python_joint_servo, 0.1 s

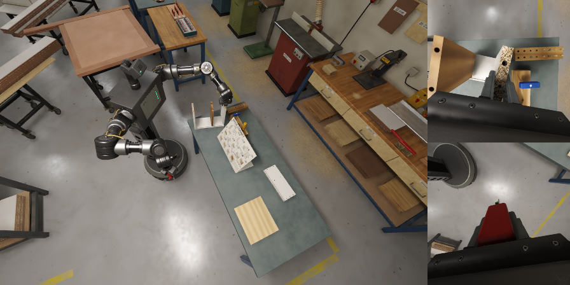R joints 144 40 -144 96 -74 37 -129, 506 -421 496, -1 1 -100, 99 -15 -1, 42. L joints 103 24 -136 68 -76 20 68, 582 419 264, -17 29 -94, 87 49 0, 16. Torso joints 868. Base. Camera 853 -677 1575, -14 45 -88, 93 36 4
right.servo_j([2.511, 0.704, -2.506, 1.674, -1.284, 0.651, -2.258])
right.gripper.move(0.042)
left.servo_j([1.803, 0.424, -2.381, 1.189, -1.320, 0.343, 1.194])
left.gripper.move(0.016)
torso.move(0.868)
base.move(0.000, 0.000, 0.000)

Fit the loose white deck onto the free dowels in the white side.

right.servo_j([2.514, 0.705, -2.505, 1.677, -1.286, 0.651, -2.258])
right.gripper.move(0.032)
left.servo_j([1.802, 0.427, -2.378, 1.195, -1.317, 0.339, 1.197])
left.gripper.move(0.000)
base.move(0.000, 0.000, -0.001)
